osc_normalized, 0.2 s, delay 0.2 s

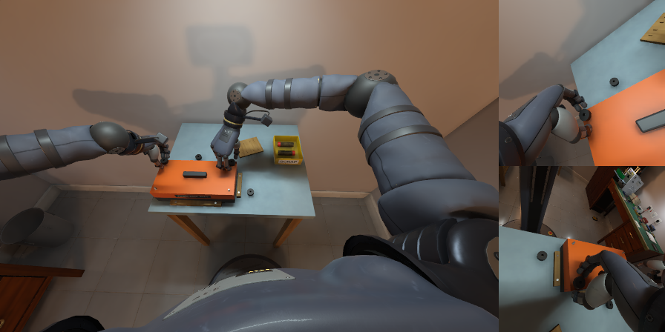R 478 -40 86, 6 -6 -100, -67 73 -8, 34, tips 15 22 124, 24 71 125, 6 72 125, -10 40 66, -22 39 59. L 543 197 85, -8 1 -100, -98 17 8, 34, tips 15 -22 124, 24 -72 126, 6 -72 125, -10 -40 66, -21 -39 59. Base. Head -14 55. Camera 120 -17 562, 56 -14 -82, -24 -97 0

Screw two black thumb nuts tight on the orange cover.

[-0.002, 0.002, -0.001, -0.009, -0.003, 0.703, 0.28, 0.000, 0.000, 0.000, 0.000, 0.000, 0.000, 0.000, 0.000, 0.000, 0.000, 0.000, 0.000, 0.000, 0.000, 0.000, 0.001, 0.007, 0.000, 0.008, -0.005, 0.695, 0.28, 0.000, 0.000, 0.000, 0.000, 0.000, 0.000, 0.000, 0.000, 0.000, 0.000, 0.000, 0.000, 0.000, 0.000, 0.000, 0.000, 0.000, 0.000, 0.000, 0.000]
